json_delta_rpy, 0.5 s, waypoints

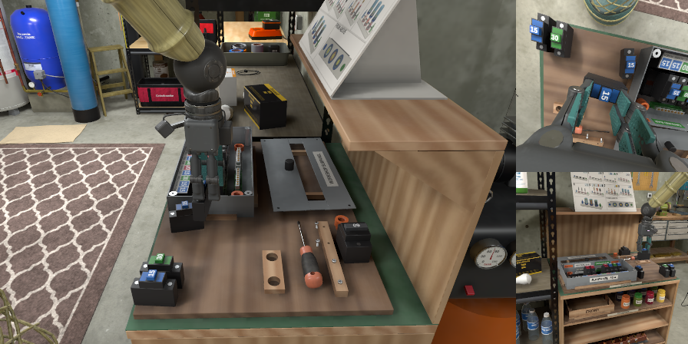R 661 -244 167, 0 0 -100, 50 87 0, 41. Camera 471 -845 558, 38 77 -50, 90 -44 1

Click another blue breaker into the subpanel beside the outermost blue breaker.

{"arm": {"position": {"x": 13.7, "y": 51.6, "z": 6.6}, "rotation": {"roll": -0.1, "pitch": 0.1, "yaw": -34.9}, "grip": 0.27}}
